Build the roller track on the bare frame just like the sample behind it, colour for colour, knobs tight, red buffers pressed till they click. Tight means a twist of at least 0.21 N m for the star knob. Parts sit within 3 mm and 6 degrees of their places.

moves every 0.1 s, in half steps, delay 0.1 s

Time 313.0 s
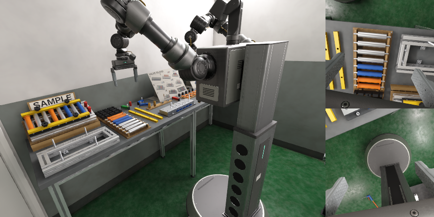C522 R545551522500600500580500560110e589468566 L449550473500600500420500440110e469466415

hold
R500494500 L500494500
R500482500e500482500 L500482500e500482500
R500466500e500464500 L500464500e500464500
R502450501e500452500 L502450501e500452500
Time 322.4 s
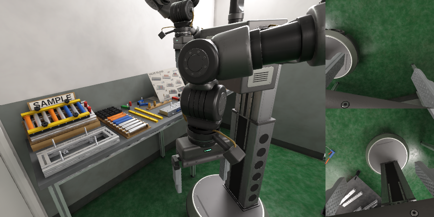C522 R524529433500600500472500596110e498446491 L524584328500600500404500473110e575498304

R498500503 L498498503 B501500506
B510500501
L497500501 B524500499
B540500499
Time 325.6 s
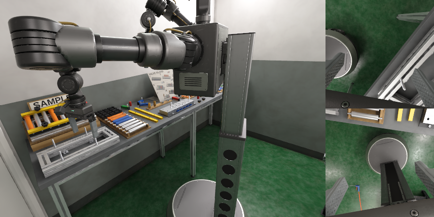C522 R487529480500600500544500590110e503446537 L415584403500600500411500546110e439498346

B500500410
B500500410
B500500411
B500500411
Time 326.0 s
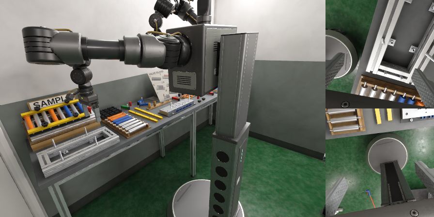C522 R496529498500600500566500575110e527446549 L408584442500600500426500567110e416498380

B500500413
B500500414
B500500417
B500500420
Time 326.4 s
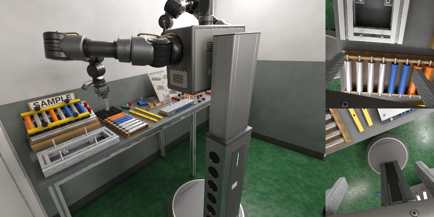C522 R510529512500600500582500557110e553446554 L410584480500600500444500583110e403498418

B500500423
B500500427
B500500430
B500500435
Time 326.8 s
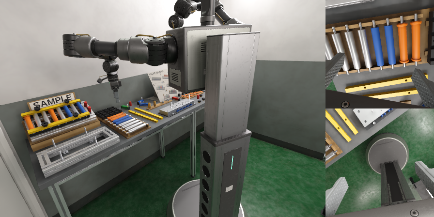C522 R525529522500600500593500537110e576446553 L420584512500600500464500593110e400498454

B500500440
B500500444
B500500450
L498500499 B500500455
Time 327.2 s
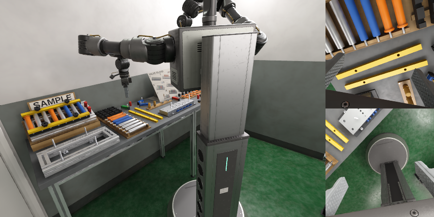C522 R538529527500600500598500521110e594446549 L433584535500600500480500598110e403498482

B500500461
R498500499 B500500467
L499500497 B500500473
B500500479
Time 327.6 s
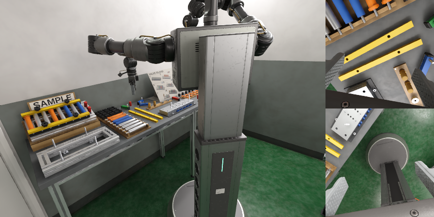C522 R546529529500600500599500510110e605446544 L443584548500600500491500600110e408498500

B500500486
R498500499 L498498499 B500500492
hold
L498500499
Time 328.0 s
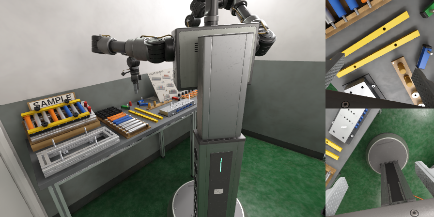C522 R549529529500600500600500506110e609446542 L446584552500600500495500600110e410498507

hold
hold
hold
R522500500500506500500 L483508496500492500460e495498489
R547500503500512500500 L460518492500484500460e490500479
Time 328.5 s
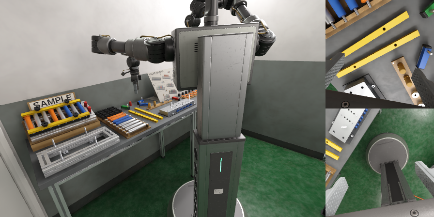C522 R548529529500600500600500506110e609446542 L446584552500600500495500600110e410498507

R583498506500520500500 L427532487500472500460e477510455
R611498508500526500500 L406542482500464500460e472526445
R630500508500532500500 L389552478500456500460e475532444
R634498506500534500500 L386552478500454500460e479534449
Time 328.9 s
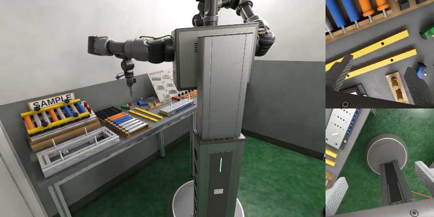C522 R563529530500600500600500494110e624447544 L433590550500600500478500598077e407500500

R635500507498534499500 L384552479502454501466
R630498508498532499500e637498455 L391548479502458501500
R600500505498524499500e603492452 L421534485502468501500
R568498500501516498500 L452520492502480501500
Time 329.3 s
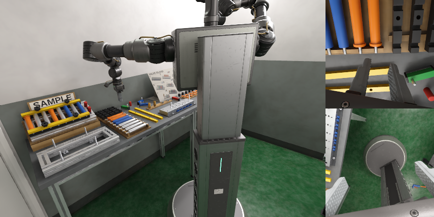C522 R589529532499600500596501471110e652449540 L410600545500600500449500586029e403506491

R548500501501512498500 L470514494499488502500
R543500505501512498500 L473514496499490502500
R543500505498510499500e540488459 L473514496500490500500
R544500503498510499500e530444414 L473512496502490501500
